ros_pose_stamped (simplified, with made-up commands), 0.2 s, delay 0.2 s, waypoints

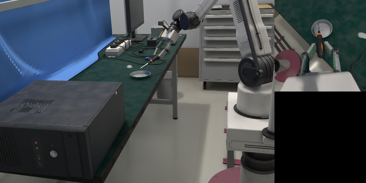R 526 -335 98, 43 56 -71, 79 -61 0, 27. Camera 163 1339 563, 26 -89 -37, -96 -26 -6
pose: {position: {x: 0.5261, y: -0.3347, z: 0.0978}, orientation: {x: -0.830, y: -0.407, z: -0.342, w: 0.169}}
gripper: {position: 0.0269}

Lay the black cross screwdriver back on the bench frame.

pose: {position: {x: 0.5241, y: -0.3362, z: 0.1087}, orientation: {x: -0.818, y: -0.401, z: -0.370, w: 0.183}}
gripper: {position: 0.0000}
